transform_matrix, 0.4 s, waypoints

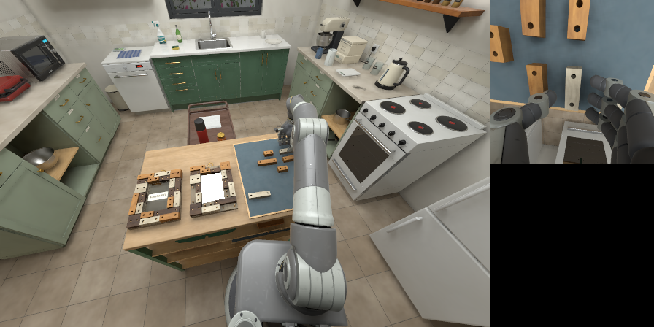R 776 -76 67, -9 -2 -100, 96 26 -10, 50, tips 0 -37 175, 30 36 178, 0 35 178, -30 36 178. Base. Camera 16 160 815, 63 3 -78, 4 -100 0
matrix: -0.261 0.961 -0.095 0.776 0.965 0.260 -0.021 -0.076 0.004 -0.097 -0.995 0.067; gripper: 0.050; thumb: 0.000 -0.037 0.175; index: 0.030 0.036 0.178; middle: 0.000 0.035 0.178; ring: -0.030 0.036 0.178
base: 0.000 0.000 0.000

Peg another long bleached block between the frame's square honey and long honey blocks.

matrix: -0.260 0.961 -0.089 0.775 0.966 0.259 -0.027 -0.077 -0.003 -0.093 -0.996 0.037; gripper: 0.037; thumb: 0.000 -0.031 0.175; index: 0.030 0.028 0.178; middle: 0.000 0.028 0.178; ring: -0.030 0.027 0.178
